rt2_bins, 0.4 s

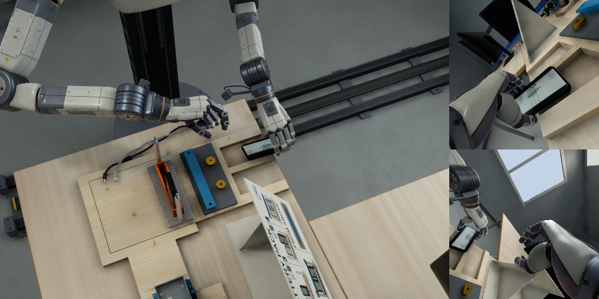R 519 3 254, 46 44 -77, 0 87 50, 32, tips 15 24 124, 24 70 125, 6 70 125, -10 41 66, -21 39 59. L 499 204 22, 36 12 -93, -93 6 -35, 60, tips 16 -7 125, 21 -82 125, 4 -83 125, -13 -81 122, -28 -80 109. Camera 1143 -249 1340, -45 20 -87, 37 93 2

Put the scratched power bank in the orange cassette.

0 128 128 127 128 128 128 171 128 128 128 128 128 128 128 128 128 128 128 128 128 128 128 128 127 133 128 128 128 134 128 128 128 128 129 128 128 128 128 128 128 128 128 129 128
